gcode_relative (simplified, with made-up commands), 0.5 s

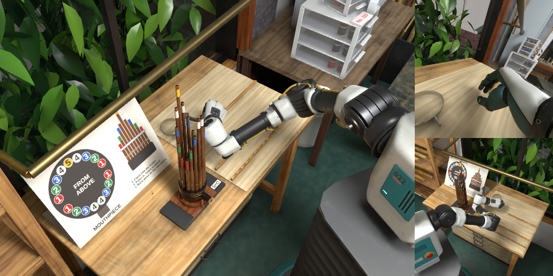R 196 -702 73, 0 -53 -85, -66 -64 39, 13, tips 14 33 124, 23 61 126, 6 61 126, -10 40 66, -22 40 59. Base. Camera 629 216 1136, -28 -58 -76, -90 43 0

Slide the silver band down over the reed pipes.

G91 G1 X56.4 Y-8.0 Z9.9 A16.0 B-8.8 C-16.5 S12.8
